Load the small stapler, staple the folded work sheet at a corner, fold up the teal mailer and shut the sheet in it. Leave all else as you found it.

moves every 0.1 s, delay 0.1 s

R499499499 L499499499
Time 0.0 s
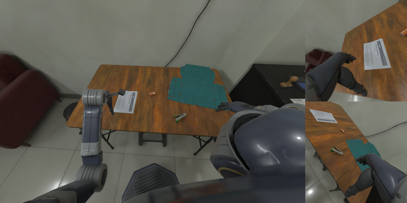C553 R592619311500600500465500594096t515488623i521606624m504606625r487607622l472604602e594601220 L442633342500600500535500406096t515512623i521394624m504394625r487393622l472396602e446626254 E480553

Lm500502500
Li498500500m500519499r500511501l500502501
Li496500500m500544485r500542494l502524507
Li495500500m501555462r502563467l506554496
Lm502541456r503551448l507561468
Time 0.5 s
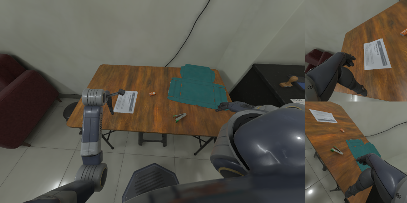C553 R592619311500600500465500594096t515488623i521606624m504606625r487607622l472604602e594601220 L442633342500600500535500406080t515512623i517394624m504438610r488437614l474423609e446626254 E480553

L500500499i498500500m502518469l505539455
Lm501504487l501511465
Lm500501493l500499483
Lr500500495
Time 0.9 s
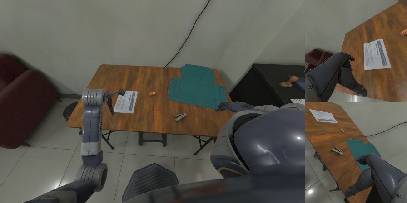C553 R592619311500600500465500594096t515488623i521606624m504606625r487607622l472604602e594601220 L442633342500600500535500406072t515512623i516395624m506456578r490460571l478461563e446626254 E480553

Rm500498500 Ll501500497
Ri498500500m500481499r500489501l500498501
Ri496500500m500456485r500458494l502476507
Ri495500500m502445462r502437467l506446496
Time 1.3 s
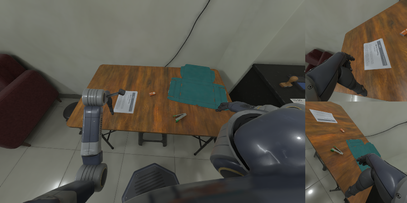C553 R592619311500600500465500594092t515488623i519606624m504584623r487591622l472598605e594601220 L442633342500600500535500406072t515512623i516394624m506457575r490460567l479461560e446626254 E480553

Rm502458456r503449447l507439468
Ri498500500m502482469r502476456l505461455
Rr501496479l501489465
Rm500499494l500501483
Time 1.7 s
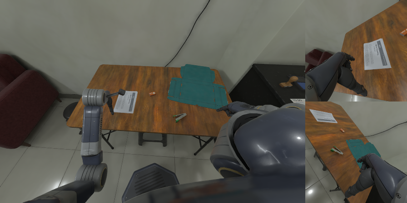C553 R592619311500600500465500594072t515488623i516605624m506544579r490539571l479538566e594601220 L442633342500600500535500406072t515512623i516394624m506457575r490460567l479461560e446626254 E480553

Rm500500495r500500498 Lt500499500i500501500
Rr500501496l501500497 L501504505500498500500t500491502i500509502
L504511516500495500500t500488501i500512501
Rr500500498 L507517526501492500500t500485501i500515501
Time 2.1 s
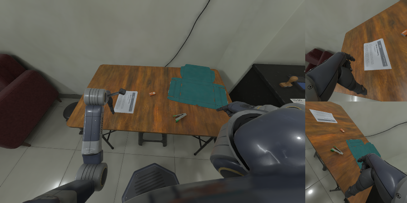C553 R592619311500600500465500594072t515488623i516605624m506544574r490540567l479539560e594601220 L443635346500600499538499408060t515505625i516403625m506457575r490460567l479461560e446625256 E480553

Rr500500499 L509522533501491500500t500489500i500512500
L509524536501490500500t500489500i500512500
L509525537501489500500t500488500i500512500
L509525537501489500500t500498500i500501500
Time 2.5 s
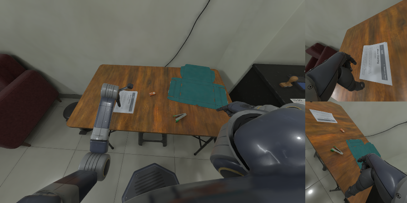C553 R592619311500600500465500594072t515488623i516605624m506544574r490540566l479539560e594601220 L446645360500600500550500413040t515492625i516417625m506457575r490460567l479461560e448621262 E480553

L509524537501490500500t500491499i500508499m501500498r500499498l500500499
L509521532501491500500t500498500i500503500m501500500r500500499
L507517526501492500500t500497500
L504510517501494500500t500497500i500503500
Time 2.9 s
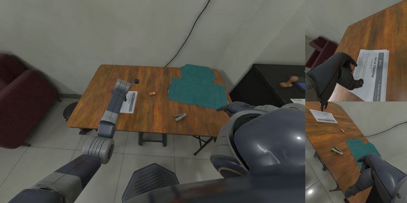C553 R592619311500600500465500594072t515488623i516605624m506544574r490540566l479539560e594601219 L450656376500600499563500423030t515485624i516424625m507457574r490460565l479461559e453609278 E480553

L501503506t501486498i501514498m500500497r500499498l500500499
Lt500498500i499500500m499500500r500500501l500500501
Ll500500501
Li499492501
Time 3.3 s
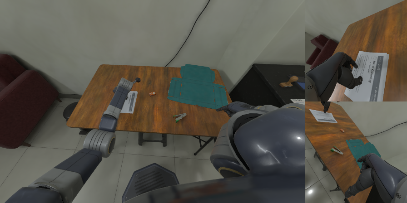C553 R592619311500600500465500594072t515488623i516605624m506544574r490540566l479539560e594601220 L451657378500600500565500424023t515480624i515427625m506457574r490460566l479461560e454607280 E480553

R500500499 L500500499
L500502499
L500511499
L499520499
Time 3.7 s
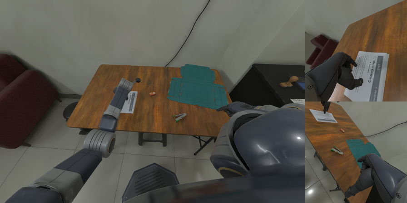C553 R592619311500600500465500594072t515488623i516605624m506544574r490540566l479539560e593601219 L451658378500600500565500424027t515482624i515424625m506457574r490460566l479461560e454607279 E480553

L499520499
L500515500
L500511499
L500508499
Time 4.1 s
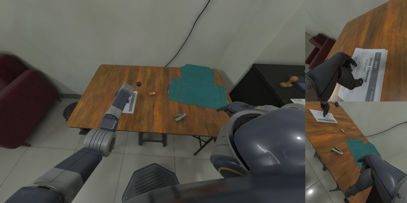C553 R592619311500600500465500594072t515488623i516605624m506544574r490540566l479539560e594601219 L451666378500600500565500424027t515482624i515424625m506457574r490460566l479461560e454606280 E480553

L499507499
L499506499
hold
hold
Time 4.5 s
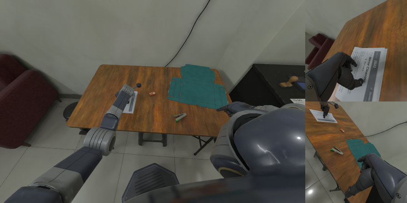C553 R592619311500600500465500594072t515488623i516605624m506544574r490540566l479539560e593601220 L451669379500600501565500424027t515483624i515424625m506457574r490460566l479461560e454605281 E480553

hold
L494504493500505500500
L488505487500511500500i500499500
L483506481499514500500
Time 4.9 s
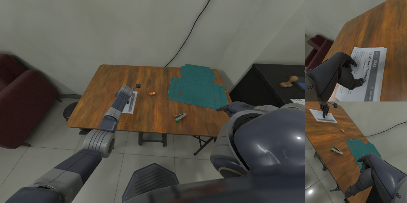C553 R592619311500600499465500594072t515488623i516605624m506544574r490540566l479539560e593601220 L448669377500600501559501419027t517482624i515424625m506457574r490460566l479461560e451610277 E480553

L480506479499516500500t498500500
L479507478499518501500t497501500
L479507477499519501500
L479508477499519500500t496501500
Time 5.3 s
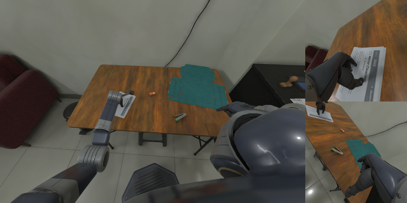C553 R592619311500600500465500594072t515488623i516605624m506544574r490540566l479539560e593601220 L442669371500600501539501408027t517481624i515423625m506457574r490460566l479461560e447617269 E480553

L478508477499518500500t496502500i500501500
R499499499 L478508477499518500500
L479508477499519500500t496503501i500502500
L479508476499519501500i499503500
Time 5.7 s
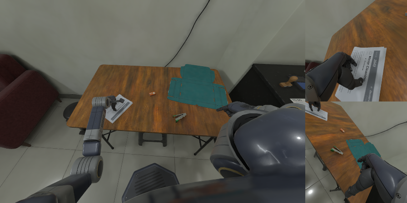C553 R592619311500600500465500594072t515488623i516605624m506544574r490540566l479539560e593601220 L432669362501600501509501400026t516481624i515422625m506457574r490460566l479461560e440623258 E480553

L480508476499518501500
L480508477499519500500t496505501
L479508477499519500500t495507500
L479508477500519500500t495508500
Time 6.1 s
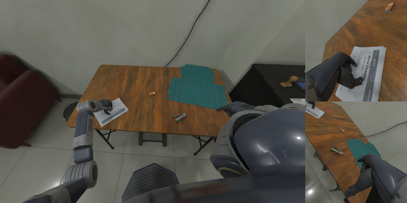C553 R592619311500600500465500594072t515488623i516605624m506544574r490540566l479539560e593601220 L424669353500600500481500402023t515479624i514424626m506457574r490460566l479461560e435625254 E480553

L480508477500519500500
L480508478499519500500t497509500
L480508478499519500500i501501500
L480508477499519499500t499510501
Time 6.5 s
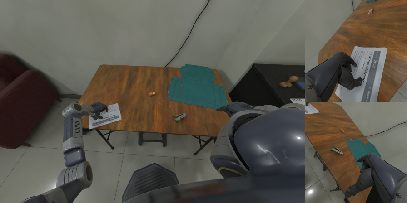C553 R592619311500600500465500594072t515488623i516605624m506544574r490540566l479539560e593601220 L416669345500600501455501411026t513482624i515423625m506457574r490460566l479461560e431624253 E480553

L480507477499519500500
L480507477499518500500t500508501
L481508478499518500500t500508501
L484508481499515500500
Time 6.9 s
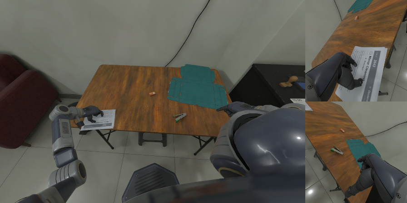C553 R592619311500600500465500594072t515488623i516605624m506544574r490540566l479539560e593601220 L408669337500600501433501426027t514482624i515424625m506457574r490460566l479461560e425621254 E480553

L487508485499512499500
L492508490499507499500t501509501
hold
L498508495i500502499
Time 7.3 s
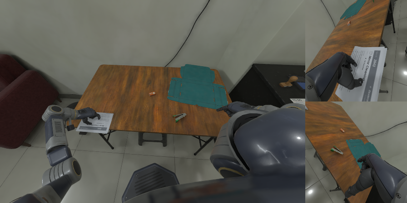C553 R592619311500600500465500594072t515488623i516605624m506544574r490540566l479539560e593601220 L405669334500600501425501434027t514482625i515424625m506457574r490460566l479461560e422620255 E480553

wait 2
Lt501508500i499499500
hold
Lt502507500i500498501
L499506496
L499495496i500498501
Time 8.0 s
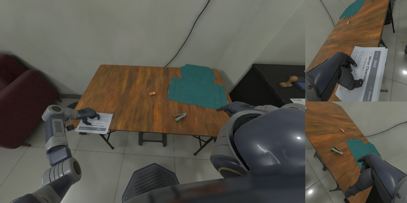C553 R592619311500600500465500594072t515488623i516605624m506544574r490540566l479539560e593601220 L404669334500600500425500434028t514484624i515425625m506457574r490460566l479461560e422620255 E480553

L500479496t502506501i500498501
L500460499t500497500i500502500
L500451499t500488499i501508499m500500498r500499498l500500498
L501454499t500481497i501515497m501500497r500500497
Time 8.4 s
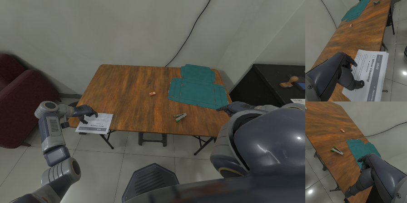C553 R592619311500600500465500594072t515488623i516605624m506544574r490540566l479539560e594601220 L405654333500600500425501434029t516486625i516426625m506457574r490460566l479461559e421619255 E480553

L501463499t499497500i499498500m501500500r499500500l501500500
L500478499i499493501m500500502r500500501l500500501
hold
Lt500503500
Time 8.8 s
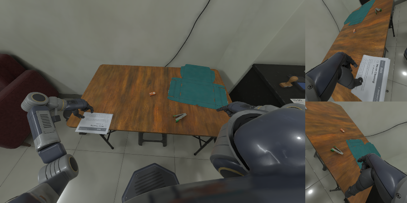C553 R592619311500600500465500594072t515488623i516605624m506544574r490540566l479539560e594601220 L405644333501600500425501434026t515482625i515425626m506457574r490460566l479461559e420617257 E480553

hold
L500499499
hold
hold
L500499499
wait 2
L500488499
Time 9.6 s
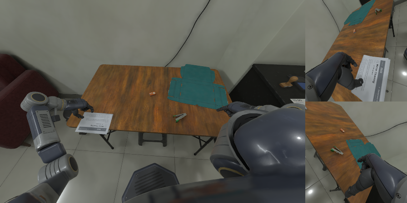C553 R592619311500600500465500594072t515488623i516605624m506544574r490540566l479539560e594601220 L405643333501600500425501434027t515483624i515424626m506457574r490460566l478461559e420617257 E480553

L500479499
L500485499
L500495498
hold
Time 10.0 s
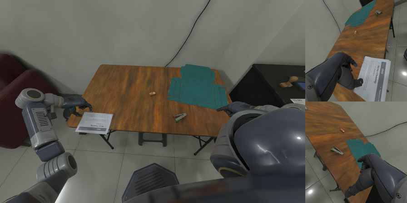C553 R592619311500600500465500594072t515488623i516605624m506544574r490540566l479539560e594601220 L405638333501600500425501434027t515483624i515424626m506457574r490460566l478461559e419616259 E480553

hold
hold
hold
B499501496
B498502485
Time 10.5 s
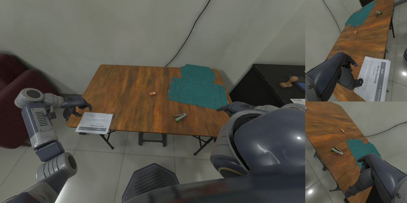C553 R592619311500600499465500594072t515488623i516605624m506544574r490540566l479539560e594601219 L405638333501600500425501434027t515483624i515424626m506457574r490460566l478461559e419616259 E480553

B496504469
B494506454
B492508443
B491509436
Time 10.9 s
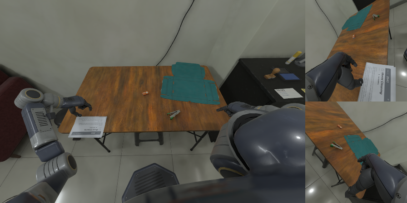C553 R592619311500600499465500594072t515488623i516605624m506544574r490540566l479539560e594601219 L405638333501600500425501434027t515483624i515424626m506457574r490460566l478461559e419616258 E480553

B490509433
B490509434
B492508440
B493507449
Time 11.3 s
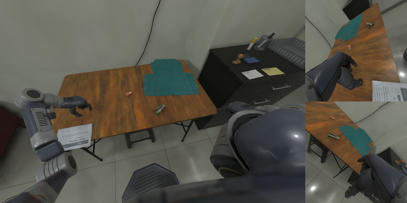C553 R592619311500600500465500594072t515488623i516605624m506544574r490540566l479539560e594601222 L405638333501600500425501434027t515483624i515424626m506457574r490460566l478461559e418616257 E480553

B495505462
B497503477
hold
hold
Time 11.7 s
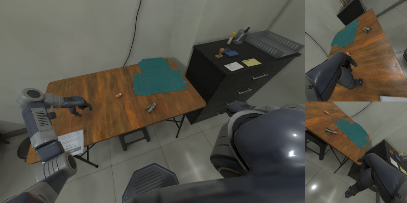C553 R592619311500600500465500594072t515488623i516605624m506544574r490540566l479539560e594601220 L405638333501600500425500434027t515483624i515424626m506457574r490460566l478461559e418616259 E480553

B500500500
R500503499e500503500 L500503499e500503500
R500510498e500511500 L500510498e500510500
R500517498e499518500 L500518498e500518500
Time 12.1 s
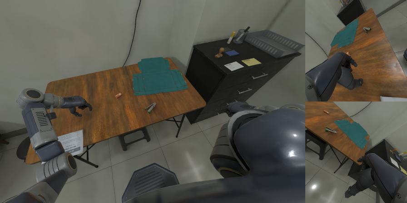C553 R592619311500600500465500594072t515488623i516605624m506544574r490540566l479539560e594601220 L405638333501600500425501434027t515483624i515424626m506457574r490460566l478461559e419615259 E480553

R500523499e499522500 L500523499e500521500
R500524499e498522500 L500524500e500521500
R501522499e499521500 L500522499e500520500
R500517499e502518500 L500516499e500519501
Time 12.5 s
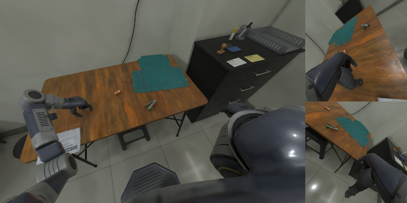C553 R592621311500600499465500594072t515488623i516605624m506544574r490540566l479539560e593601219 L405639333501600500425501434027t515483624i515424626m506457574r490460566l478461559e419615258 E480553

R500508499e505512501 L500508499e499514502
R500501499
hold
hold
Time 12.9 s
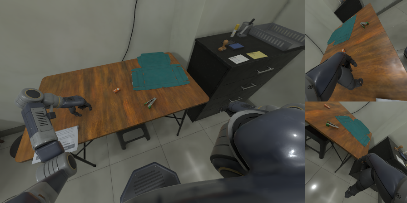C553 R592619311500600500465500594072t515488623i516605624m506544574r490540566l479539560e594601220 L405637333501600500425501434027t515483624i515424626m506457574r490460566l478461559e418616259 E480553

hold
hold
E512497
E536491
E563484
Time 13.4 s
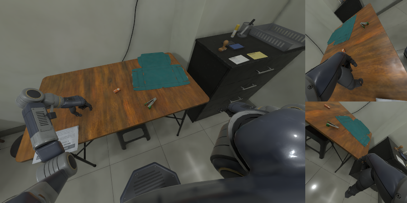C553 R594619309500600500468500595072t515488623i516605624m506544574r490540566l479539560e594601217 L408638335501600500423501436027t515483624i515424626m506457574r490460566l478461559e419616261 E481553

E575481
E566483
hold
hold
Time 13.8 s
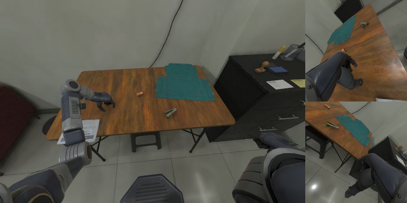C549 R613621278500600500496500600072t515488623i516605624m506544574r490540566l479539560e586603191 L442639357501600500408501461027t515483624i515424626m506457574r490460566l478461559e432617283 E498549

hold
hold
hold
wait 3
R498501499500500501500
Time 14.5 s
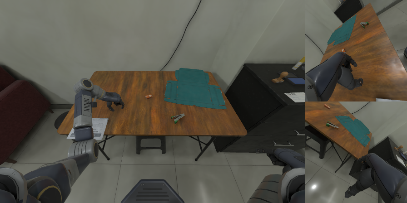C548 R615621274500600500500500600072t515488623i516605624m506544574r490540566l479539560e584603187 L447640359501600500407501464027t515483624i515424626m506457574r490460566l478461559e434618285 E500548

R496504500500500502500
R493507500501501504500
R490510501501501506500
R486512502500500508500
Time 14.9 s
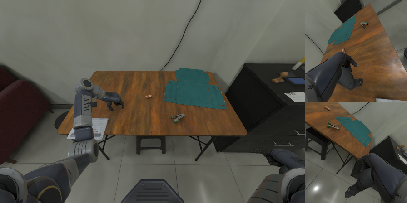C548 R612624274494600500501500600072t515488623i516605624m506544574r490540566l479539560e582605188 L447640359501600500407501464027t515483624i515424626m506457574r490460566l478461559e434618285 E500548

R483514503501501509500
R479516504501501511500
R475517506501500513500
R471517509502500514500
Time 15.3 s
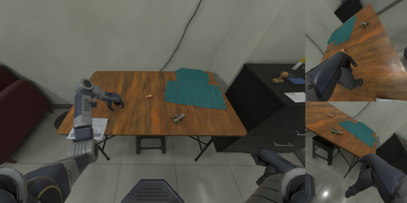C548 R602631277477597502502499600072t515488623i516605624m506544574r490540566l479539560e577610190 L447640359501600500407501464027t515483624i515424626m506457574r490460566l478461559e434618285 E500548

R467517512503500515500
R464515514503500516500
R462512517503499517500e482517514
R460509520504498518500e481519518
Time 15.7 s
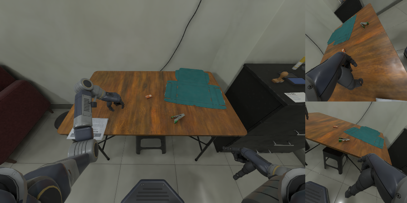C548 R585638284454588506502495600072t515488623i516605624m506544574r490540566l479539560e569616194 L447640359501600500407501464027t515483624i515424626m506457574r490460566l478461559e434618285 E500548

R458506523505498518500e480518519
R456502526505497518500e480517521 L500499499
R456497530506496517500e481517525
R458493533507496516500e482516528
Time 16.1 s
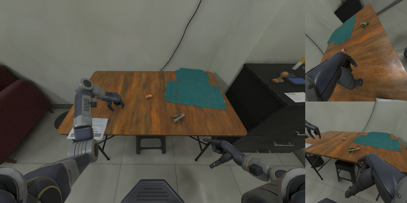C548 R567639294433574509500488599072t515488623i516605624m506544574r490540566l479539560e562622201 L447639359501600500407501464027t515483624i515424626m506457574r490460566l478461559e434618285 E500548

R460489535507496515500e483516530
R462484536507496514500e486515533
R464480537508495513500e488513535
R467476538508495511500e492511537
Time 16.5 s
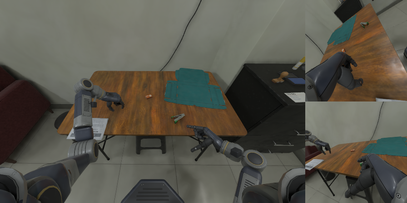C548 R547631312416554511497476597072t515488623i516605624m506544574r490540566l479539560e554631218 L447640359501600500407501464027t515483624i515424626m506457574r490460566l478461559e434618285 E500548

R469473538508494509500e496509539
R471471536508493507500e500507540
R474470534508493504500
R477470531508493501500
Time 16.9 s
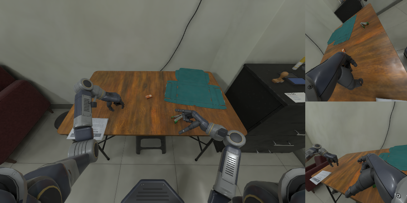C548 R534618329410544507490464593072t515488623i516605624m506544574r490540566l479539560e553634236 L447640359501600500407501464027t515483624i515424626m506457574r490460566l478461559e434618285 E500548

R478471528507493499500e513500539
R481473525506493497500e519498537
R485476524505493494500e523495537
R487481521504494492500e525492534
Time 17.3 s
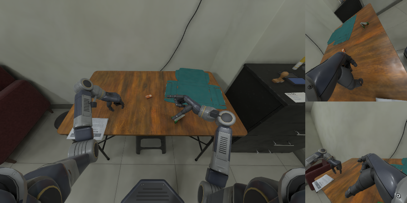C548 R525606341412548501477456587072t515488623i516605624m506544574r490540566l479539560e561633253 L447639359501600500407501464027t515483624i515424626m506457574r490460566l478461559e434618285 E500548

R491487518503495491500e526490530
R494492515503495489500e528488527
R497498513501496488500e530486524
R502503512500498487500e531485520
